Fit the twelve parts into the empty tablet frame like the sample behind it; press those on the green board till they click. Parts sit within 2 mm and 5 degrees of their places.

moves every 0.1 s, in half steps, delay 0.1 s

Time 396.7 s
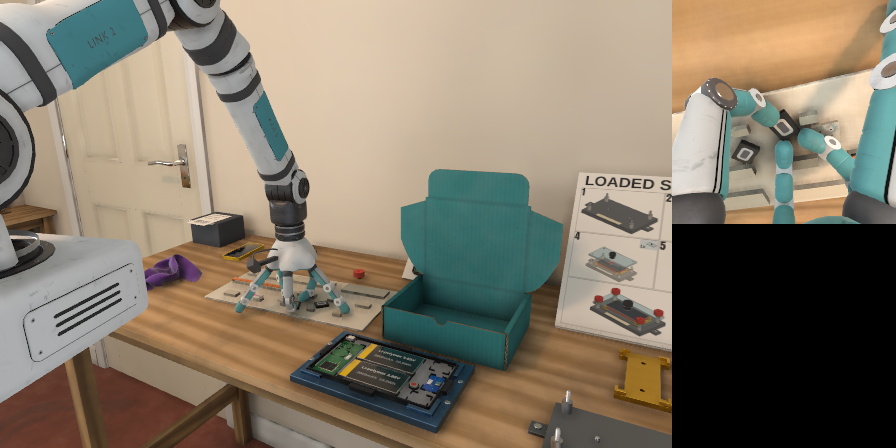C516 R474609481500600500509500600027t500479632i608465634m513517632r488517632l393465634e447467422

R501492497i501500499m500499500
R501482497
R504468492
R507456485502498499500m499499500
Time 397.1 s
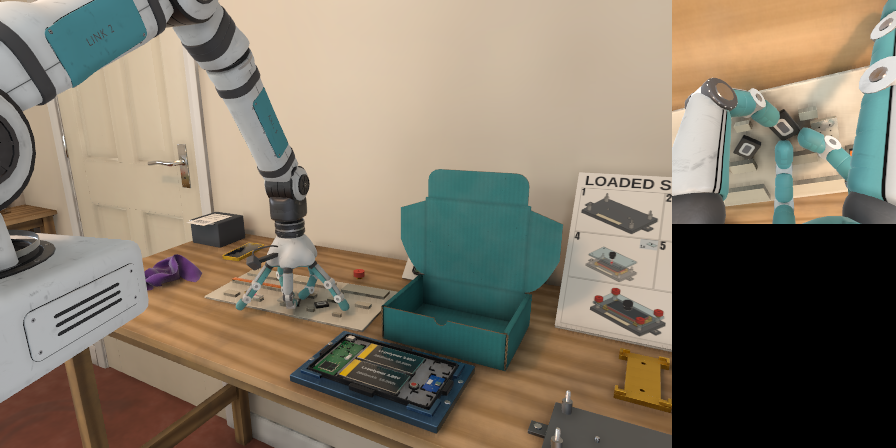C516 R474606481500600500509500600027t500479632i606466635m513517632r487517632l394465635e447466421

R518440468511494494500
R531432449519490489500
R545434425528482482500
R555444409531472474500
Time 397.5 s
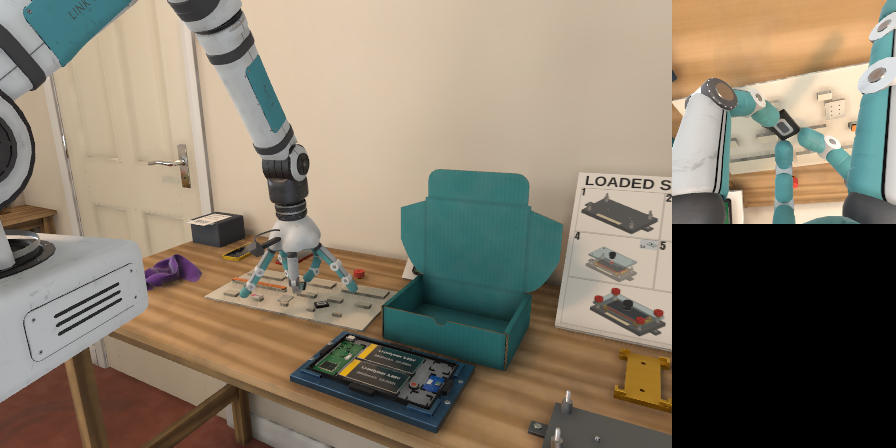C516 R479593473506599511502489599026t500479632i606466636m513517633r487517632l394465635e447453412

R560458400520464472500
R561470398505458473500
R563482397494454477500
R565490396486452479500
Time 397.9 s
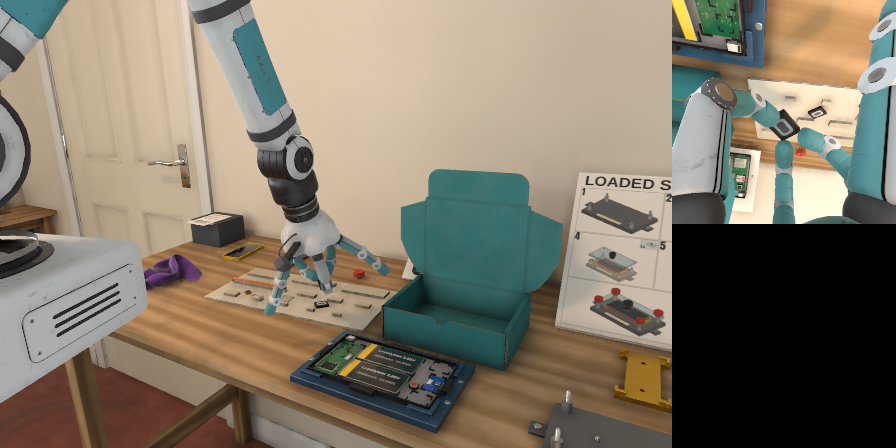C516 R492585451520594526471480594026t500479632i606466636m513517633r487517632l394465635e448439395

R567498396480452479500
R567504396479452482500
R563510401477456489500
R561514408477460495500
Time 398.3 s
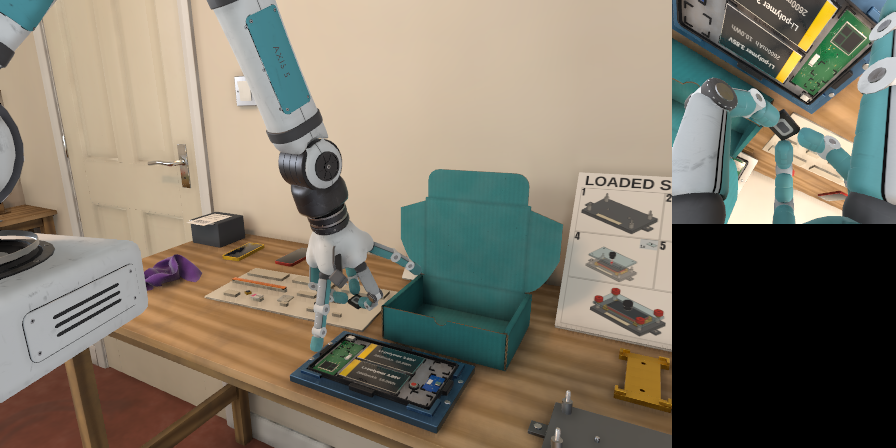C516 R507585429524595521438498579026t500479632i606466636m513517633r487517632l394465635e454436385

R561522408474464509500
R563532408469466521500m499499499
R559540415473472526500
R547546428481482524500
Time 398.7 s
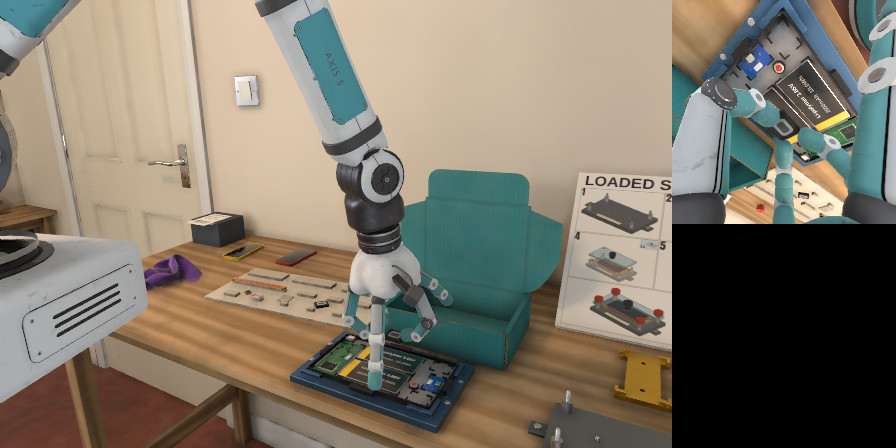C516 R520591409510599507419504558026t500479632i606466636m513517633r487517632l394465634e465441379

R531542449488490515500t500501499
R519534470494496506500
R509520484
hold
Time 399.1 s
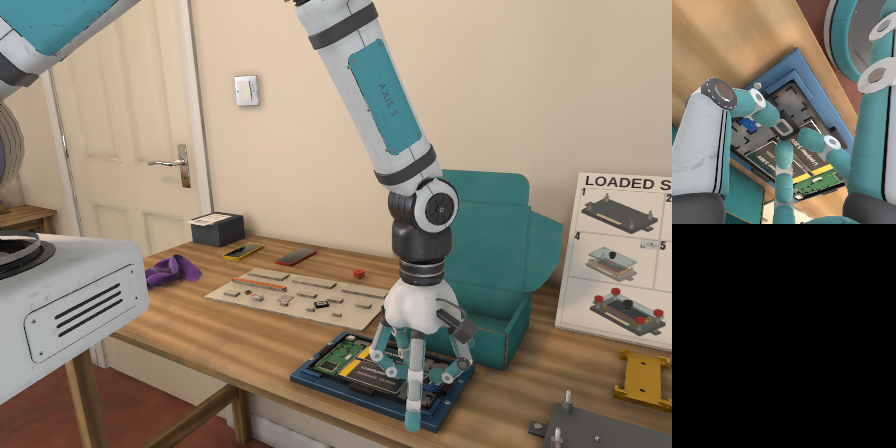C516 R526600399499600500415500553026t500479632i606466636m512517632r487517632l394465634e477450377

hold
hold
hold
hold
R496498501
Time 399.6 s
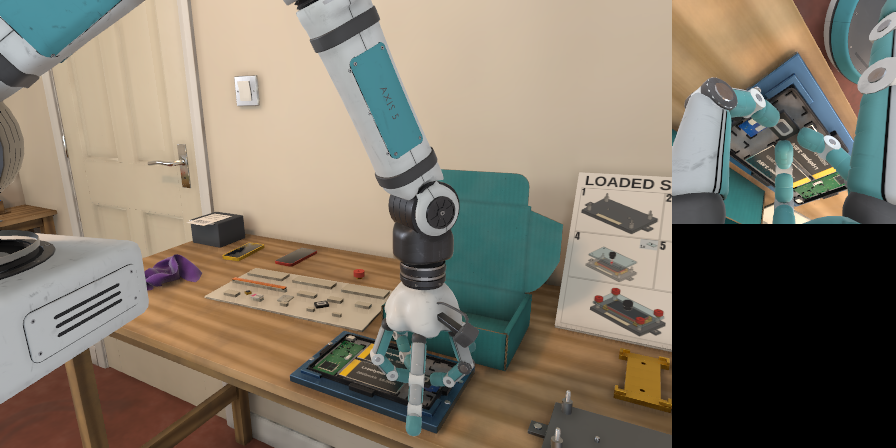C516 R526600399500600500415500553026t500479632i606466636m512517632r487517632l394465634e477451377

hold
hold
R499500496
R495506491
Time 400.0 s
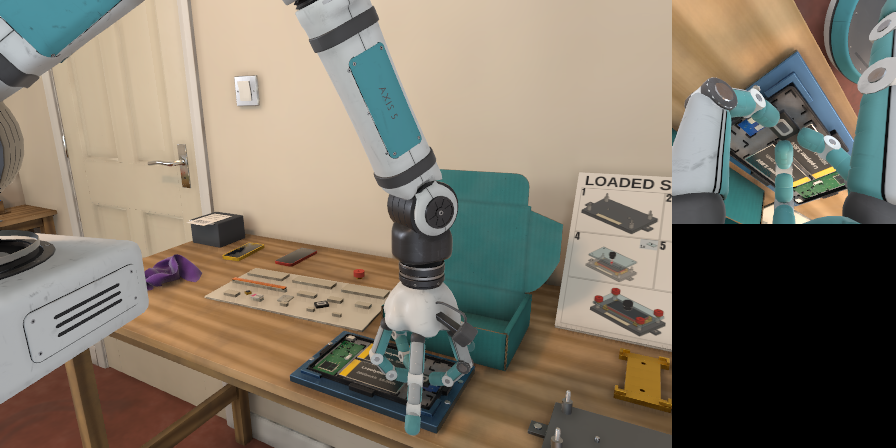C516 R526600399500600500415500553026t500479632i606466636m512517632r487517632l394465634e477451378

R492514488500498500500
R492518490
R494516494
R497512497
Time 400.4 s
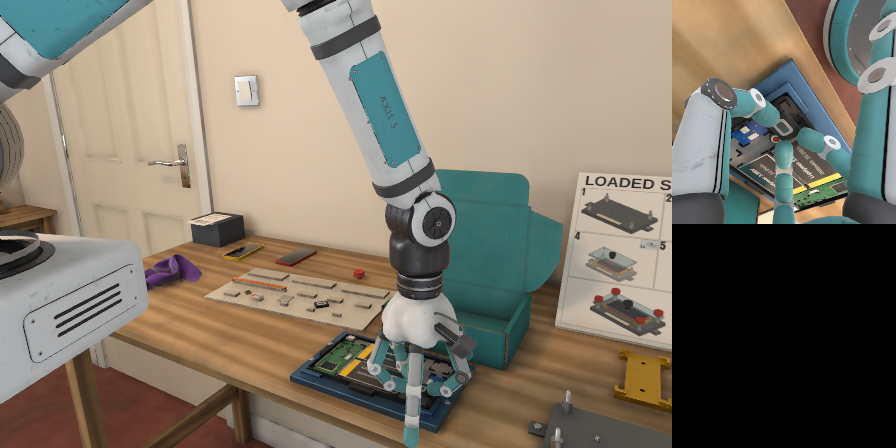C516 R525604398500600500415500552026t500479632i606466636m512517632r487517632l394465634e478452377

R497508499
R499504498
R500502500
hold
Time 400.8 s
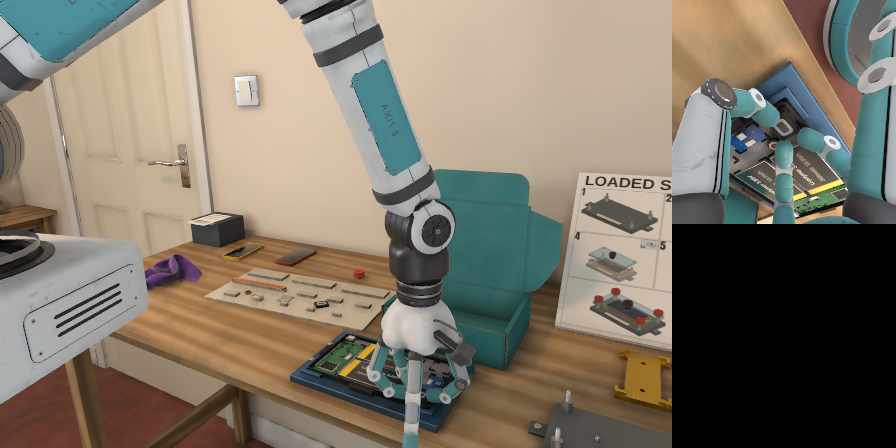C516 R525606397500600500415500552026t500479632i606466636m512517632r487517632l394465634e480454378

R497498499
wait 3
Ri501500499
Rt500499500i501500500m500501500
Rm501501500r499501500
Rt500498500
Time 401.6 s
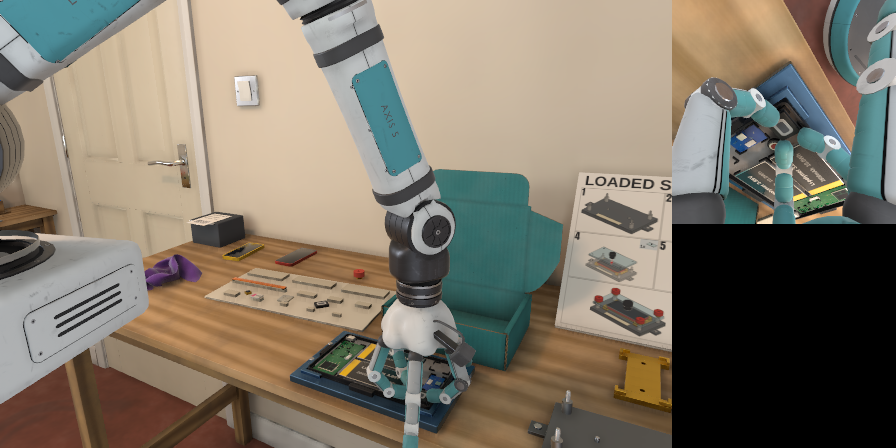C516 R525606398500600500415500552027t500479632i605466636m512517632r487517632l394465634e480454378

Rt500497500i504498497m502502500r498503500l497499498
Rt500497500i505498496m502502500l495499496
Ri505498495l495499496
Ri504499496
